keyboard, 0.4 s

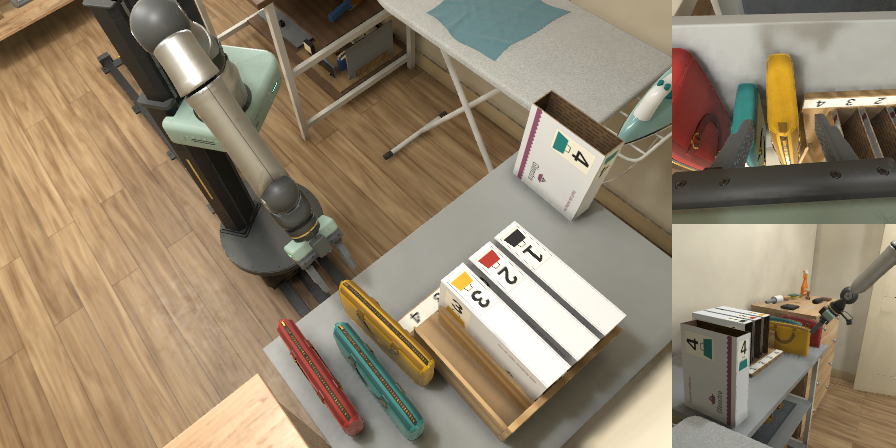R -133 1000 449, 40 80 -44, 74 -1 67, 65. Base. Camera 1142, -12 86 49, 99 13 0

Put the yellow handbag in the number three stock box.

> d28 f27 s31
